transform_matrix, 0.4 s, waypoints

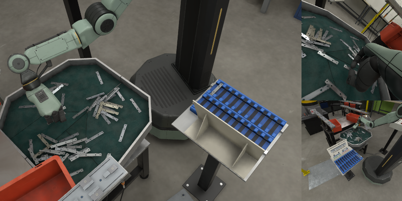R 681 209 38, -1 3 -100, -23 97 3, 0, tips 22 43 129, 24 69 131, 8 54 75, -14 52 67. Base. Camera 620 923 1010, -26 -52 -81, -89 45 -1
matrix: -0.972 -0.233 -0.006 0.681 -0.233 0.972 0.033 0.209 -0.001 0.034 -0.999 0.038; gripper: 0.000; thumb: 0.022 0.043 0.129; index: 0.024 0.069 0.131; middle: 0.008 0.054 0.075; ring: -0.014 0.052 0.067
base: 0.000 0.000 0.000

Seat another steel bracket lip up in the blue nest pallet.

matrix: -0.971 -0.241 -0.014 0.634 -0.241 0.970 0.037 0.228 0.004 0.039 -0.999 0.055; thumb: 0.022 0.049 0.126; index: 0.025 0.063 0.128; middle: 0.008 0.053 0.076
base: 0.000 0.000 -0.001
